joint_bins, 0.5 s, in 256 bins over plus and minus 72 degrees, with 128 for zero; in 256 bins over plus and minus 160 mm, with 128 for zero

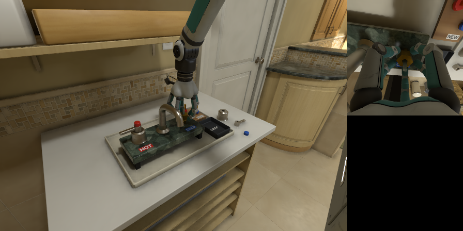R joints 12 50 94 0 35 133, 612 -120 113, 0 0 -100, -83 -56 0, 46, tips 0 -31 147, 30 -9 147, 18 25 146, -19 25 147, -30 -10 147. Torso joints 861. Base. Camera 205 346 469, 61 -61 -51, -71 -71 0

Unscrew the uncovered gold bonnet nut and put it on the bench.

128 128 128 128 128 135 69 128 131 128 125 127 128 127 126 128 129 126 129 130 129 128 128 128 128 128
